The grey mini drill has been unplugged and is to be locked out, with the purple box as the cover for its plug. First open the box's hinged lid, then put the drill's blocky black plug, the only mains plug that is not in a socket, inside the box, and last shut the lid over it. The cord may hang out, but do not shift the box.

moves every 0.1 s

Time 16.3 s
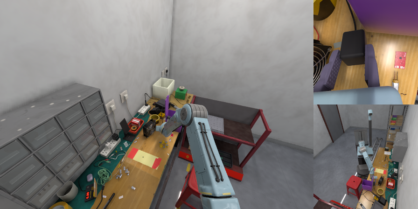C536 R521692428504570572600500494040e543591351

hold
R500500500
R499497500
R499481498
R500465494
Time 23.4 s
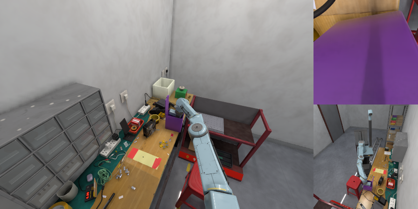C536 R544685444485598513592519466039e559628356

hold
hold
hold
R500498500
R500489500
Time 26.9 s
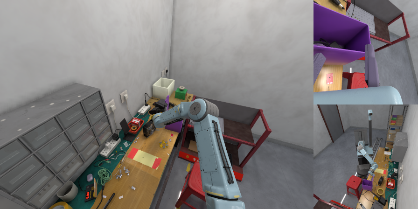C536 R540653427563533570564426477072e550584348

R482490507500490477500
R482491507500489477500
R481491507499489477500
R481492507498490478500
R481494507497491478500
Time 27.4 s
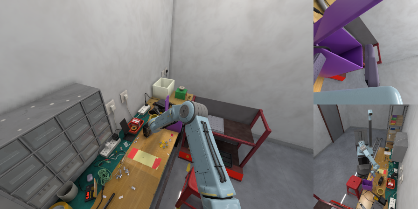C536 R528647432556505583526404488072e541587349

R482496508493493478500e490507502
R483498508490495477500
R483500508490495477500
R482501508490495478500
R482501508489496478500
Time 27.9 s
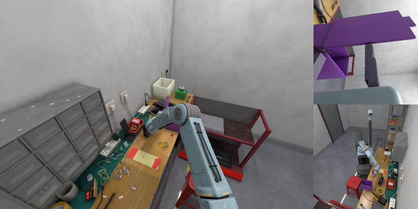C536 R519646436546497589484401505072e534590349

R486500510487498483500
R496500514481502494500
R503500514480505503500
hold
R500501502496501501500
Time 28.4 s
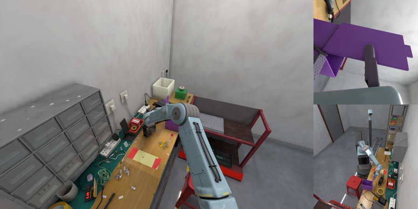C536 R516646442548516586474409531072e533588349

hold
hold
hold
R505499499502502507500e507499501
R510497498504505513500e512496500
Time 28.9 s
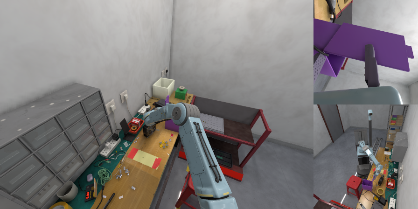C536 R517646442549518585478408532072e534588349

R513496498504505515500
R511497497504504516500
R512498496505504518500
R513499496506504520500
R514501496507504522500
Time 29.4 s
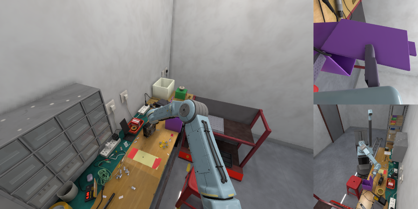C536 R523645440549526583512404524072e542584348

R514502495507504523500
R514504495506505523500e522494498
R513505495505506523500e522496498
R513507496503508523500e519497498
R512508496501509523500e518498498
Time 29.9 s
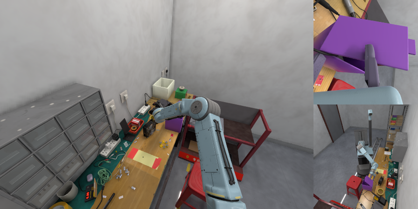C536 R530647437544536582550414511072e552580346

R511509497499509523500
R510510497497509523500
R508511497495509522500
R507512498493508522500
R507514498493507523500
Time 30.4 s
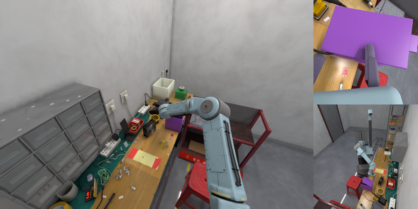C536 R535653436537558572582443503072e562580345

R507515498494506523500e528509499
R505515498494504524500
R505515499495503523500
R503512499498502514500
R501512499
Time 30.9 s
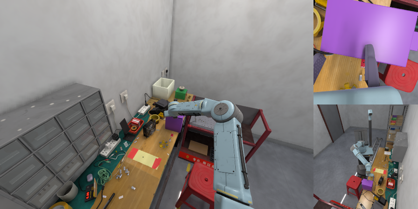C536 R538660435513576563599484499072e575585345

R500512499
R500514499
R500512500
hold
hold
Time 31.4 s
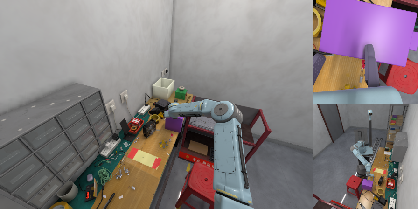C536 R538661435513575564599484499072e575585345

R503502497
R508493493e510492493
R519488486
R526486477501500499500
R530484474504500498500
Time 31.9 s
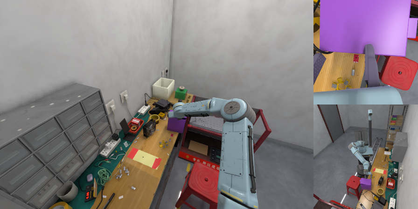C536 R547657427514575564599483499072e582579339

R531480475507500497500e524475474
R533479476509500496500
R534479477510500496500
R534477476510500496500
R531479477509500496500e524485471
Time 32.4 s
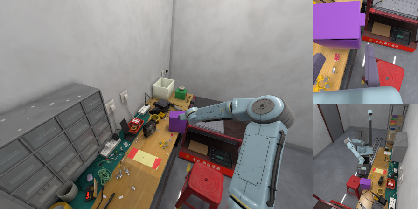C536 R565645414519562576597477495072e595566324

R519488486505500498500
hold
hold
hold
R512516502504504503500
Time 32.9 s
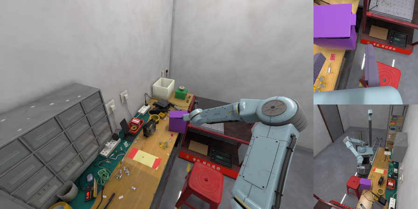C536 R568643412519560578597476495072e599564319

R523531503509507506500
R529539504510508508500
R527537503510508508500e535552505
R527537504510509507500
R525537505509508507500
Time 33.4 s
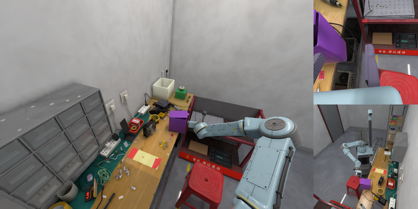C536 R584664414525547585597493476072e615589323

R519536509508506506500
R514535513506504504500
R507533518503503502500
R501530521
R498529522
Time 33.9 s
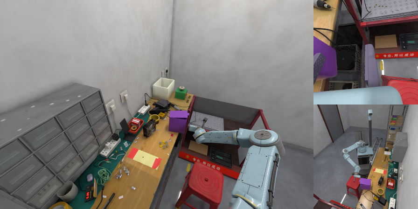C536 R588682423528542586595500470072e619611328

R497527521
R495516516
R493505510
R491500505
R489500502
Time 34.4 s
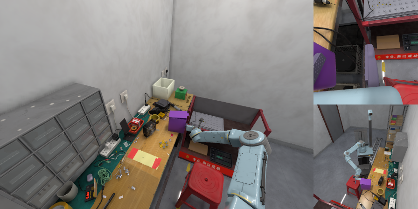C536 R585687429528542586595500470072e613619334

R488500501
R488499501
R490500501
R491500502
R491500503
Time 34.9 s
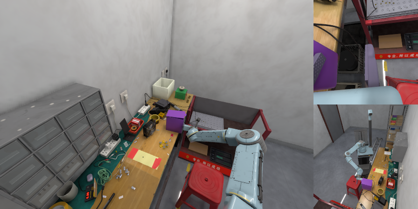C536 R580687430527542586595500470072e610619336

R491500503
R495500502
hold
R500500500
hold
R500498500
R502488497
